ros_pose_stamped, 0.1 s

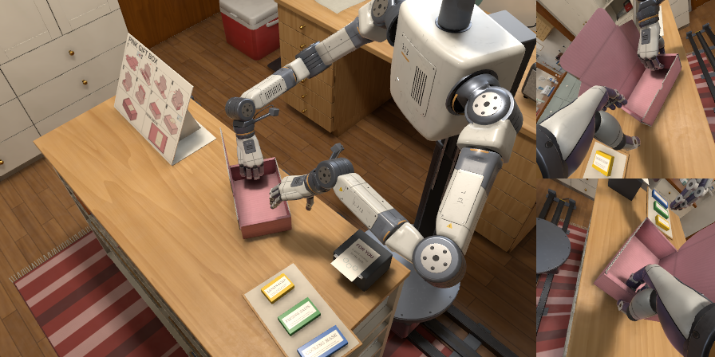R 515 -205 883, 0 -17 -99, 7 98 -17, 10, tips 16 36 123, 21 61 125, 6 60 123, -13 60 120, -28 60 109. L 472 41 989, 3 -5 -100, -77 63 -6, 71, tips 15 -6 125, 21 -92 126, 4 -93 125, -12 -95 122, -28 -96 107. Base. Camera 732 832 2092, -15 -62 -77, -95 32 -7
right_pose: {position: {x: 0.5155, y: -0.2055, z: 0.8831}, orientation: {x: 0.034, y: 0.996, z: -0.087, w: 0.001}}
right_gripper: {position: 0.0096}
right_thumb: {thumb_x: 0.0164, thumb_y: 0.0360, thumb_z: 0.1232}
right_index: {index_x: 0.0210, index_y: 0.0612, index_z: 0.1248}
right_middle: {middle_x: 0.0059, middle_y: 0.0601, middle_z: 0.1228}
right_ring: {ring_x: -0.0133, ring_y: 0.0596, ring_z: 0.1201}
right_little: {little_x: -0.0280, little_y: 0.0602, little_z: 0.1093}
left_pose: {position: {x: 0.4720, y: 0.0415, z: 0.9887}, orientation: {x: -0.429, y: 0.903, z: -0.030, w: 0.004}}
left_gripper: {position: 0.0715}
left_thumb: {thumb_x: 0.0151, thumb_y: -0.0059, thumb_z: 0.1251}
left_index: {index_x: 0.0210, index_y: -0.0918, index_z: 0.1258}
left_middle: {middle_x: 0.0040, middle_y: -0.0930, middle_z: 0.1254}
left_ring: {ring_x: -0.0122, ring_y: -0.0951, ring_z: 0.1217}
left_little: {little_x: -0.0276, little_y: -0.0959, little_z: 0.1066}
base: {forward: 0.0000, left: 0.0000, turn_left: 0.000}

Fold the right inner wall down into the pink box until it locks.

right_pose: {position: {x: 0.5129, y: -0.2061, z: 0.9290}, orientation: {x: 0.036, y: 0.996, z: -0.087, w: -0.001}}
right_gripper: {position: 0.0310}
right_thumb: {thumb_x: 0.0159, thumb_y: 0.0239, thumb_z: 0.1238}
right_index: {index_x: 0.0210, index_y: 0.0706, index_z: 0.1248}
right_middle: {middle_x: 0.0053, middle_y: 0.0705, middle_z: 0.1243}
right_ring: {ring_x: -0.0128, ring_y: 0.0691, ring_z: 0.1211}
right_little: {little_x: -0.0280, little_y: 0.0701, little_z: 0.1093}
left_pose: {position: {x: 0.4766, y: 0.0545, z: 0.9863}, orientation: {x: -0.504, y: 0.863, z: -0.021, w: 0.006}}
left_gripper: {position: 0.0798}
left_thumb: {thumb_x: 0.0151, thumb_y: 0.0010, thumb_z: 0.1242}
left_index: {index_x: 0.0210, index_y: -0.0942, index_z: 0.1251}
left_middle: {middle_x: 0.0041, middle_y: -0.0948, middle_z: 0.1254}
left_ring: {ring_x: -0.0122, ring_y: -0.0949, ring_z: 0.1217}
left_little: {little_x: -0.0278, little_y: -0.0964, little_z: 0.1064}
base: {forward: 0.0001, left: 0.0001, turn_left: 0.000}
